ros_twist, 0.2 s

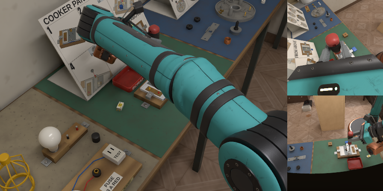R 494 -654 202, -55 -63 -55, -75 66 0, 33. Camera 335 143 788, 16 -68 -72, -97 -23 0

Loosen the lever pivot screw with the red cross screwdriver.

twist: {linear: {x: 0.003, y: -0.003, z: -0.006}, angular: {x: -0.03, y: 0.00, z: 0.35}}
gripper: {position: 0.000}
